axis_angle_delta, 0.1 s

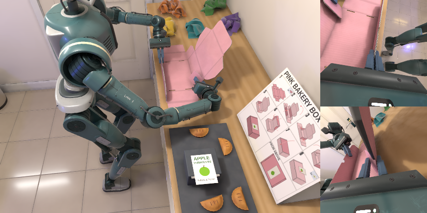R 536 -55 43, -3 98 -21, 89 -7 -46, 20. L 379 121 55, -6 -69 -72, -100 9 0, 3. Base. Camera 194 -968 917, 10 66 -74, 98 -18 -3

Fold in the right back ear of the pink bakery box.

right position: 0.1 0.0 0.0; gripper: 0.0
left position: 0.0 -0.1 -0.7; rotation: 0.96 0.00 -0.28 0.5; gripper: 0.0
